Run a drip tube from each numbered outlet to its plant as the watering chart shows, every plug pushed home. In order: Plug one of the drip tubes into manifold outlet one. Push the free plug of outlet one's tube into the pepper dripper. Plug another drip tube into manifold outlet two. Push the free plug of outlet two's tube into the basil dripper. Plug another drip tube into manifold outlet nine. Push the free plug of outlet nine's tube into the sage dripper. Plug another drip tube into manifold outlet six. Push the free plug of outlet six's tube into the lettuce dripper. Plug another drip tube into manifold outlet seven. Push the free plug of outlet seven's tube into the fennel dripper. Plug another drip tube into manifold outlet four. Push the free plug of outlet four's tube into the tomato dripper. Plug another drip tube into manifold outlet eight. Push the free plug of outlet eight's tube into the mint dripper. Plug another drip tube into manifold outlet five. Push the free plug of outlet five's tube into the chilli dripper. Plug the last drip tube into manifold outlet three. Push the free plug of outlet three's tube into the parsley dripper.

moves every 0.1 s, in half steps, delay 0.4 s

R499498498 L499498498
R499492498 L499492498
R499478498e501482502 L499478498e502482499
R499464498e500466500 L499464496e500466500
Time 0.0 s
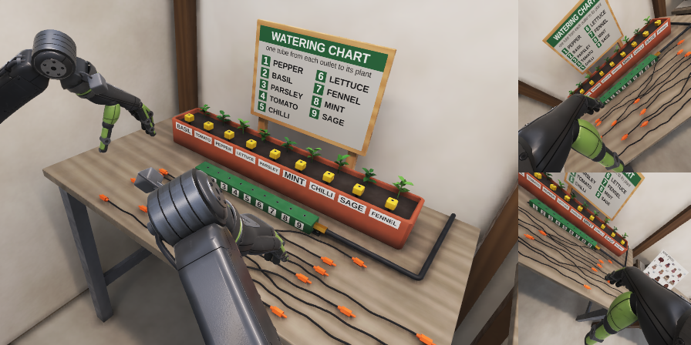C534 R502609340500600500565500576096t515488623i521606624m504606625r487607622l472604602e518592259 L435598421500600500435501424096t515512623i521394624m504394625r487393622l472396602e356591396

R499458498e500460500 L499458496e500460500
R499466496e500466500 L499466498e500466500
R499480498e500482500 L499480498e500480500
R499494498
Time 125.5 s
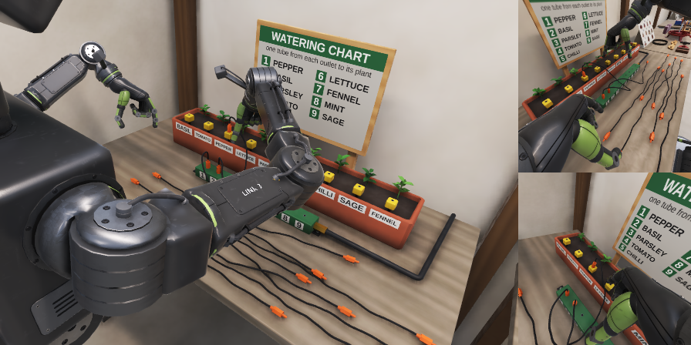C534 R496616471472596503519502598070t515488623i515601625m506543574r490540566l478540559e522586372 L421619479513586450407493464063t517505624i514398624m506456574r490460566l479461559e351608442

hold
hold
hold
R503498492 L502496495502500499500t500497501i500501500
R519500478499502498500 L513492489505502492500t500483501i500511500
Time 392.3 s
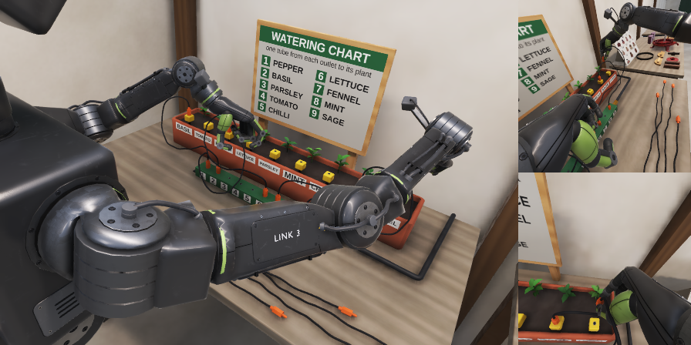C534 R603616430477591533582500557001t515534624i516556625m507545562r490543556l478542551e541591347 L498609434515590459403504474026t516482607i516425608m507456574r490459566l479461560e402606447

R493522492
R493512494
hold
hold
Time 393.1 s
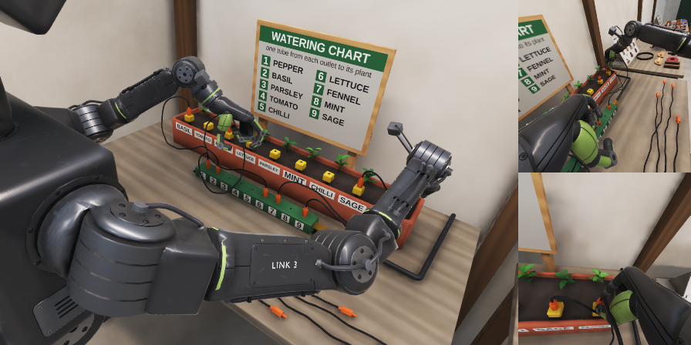C534 R600627427478591534584500554001t515534624i516556625m507545562r490543556l478542551e540600341 L498609434515590459403504474026t516482607i516425608m507456574r490459566l479461560e402606447

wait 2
R497498499499500503500
R499500498495500504500
R500504500493500505500
R498508501495500504500
R496508500
R497508497
R497508497
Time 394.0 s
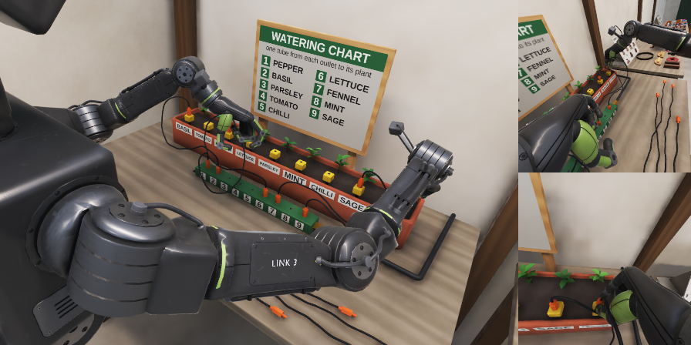C534 R600628427476592532584503554001t515534624i516556625m507545562r490543556l478542551e540598344 L498609434515590459403504474026t516482607i516425608m507456574r490459566l479461560e402606447

R497508499
R497508499498500501500
R496506500
hold
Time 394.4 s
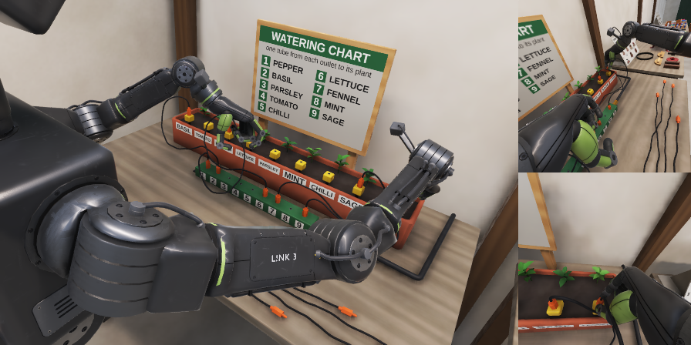C534 R600629427475592531584505554001t515534624i516556625m507545562r490543556l478542551e540598344 L498609434515590459403505474026t516482607i516425608m507456574r490459566l479461560e402606447

hold
hold
R497510497t502525490i504477489
R497516497t503530487i505473486
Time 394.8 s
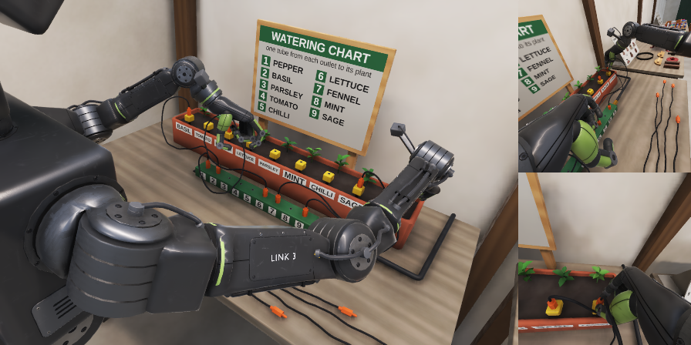C534 R600630427474592531584505554001t515534625i516556625m507545562r490543556l478542551e540597345 L498609434515590459403504474026t516482607i516425608m507456574r490459566l479461560e402606447

R494522496i505472486
R494528496t503530487
R494532496
R494532496
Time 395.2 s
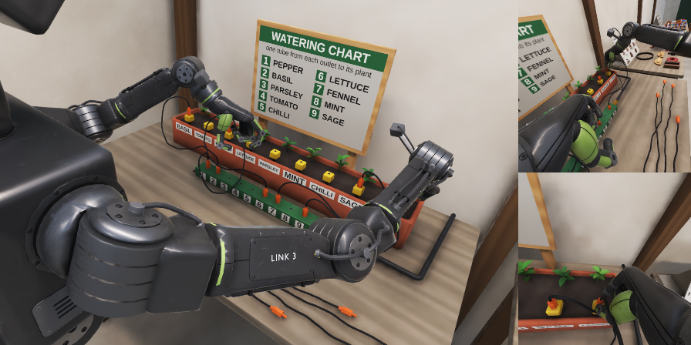C534 R600630427475591531584505554001t515534624i517556625m507545562r490543556l478542551e540598344 L498609434515590459403505474026t516482607i516425608m507456574r490459566l479461560e402606447

R495520498
R495514498
R496506500
R497500499
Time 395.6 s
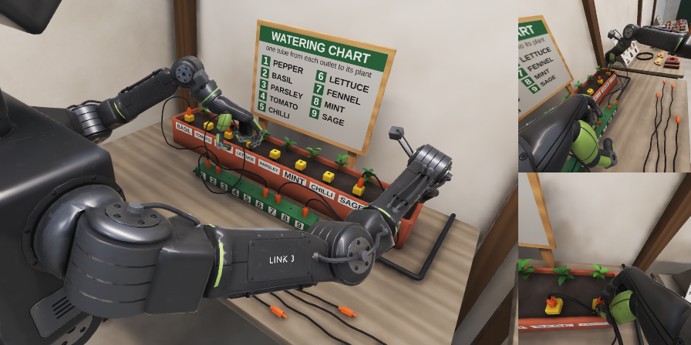C534 R600632427475591532584504554000t515535624i517556625m507545562r490543556l478542551e539599344 L498609434515590459403505474026t516482607i516425608m507456574r490459566l479461560e402606447

hold
hold
hold
R496498500
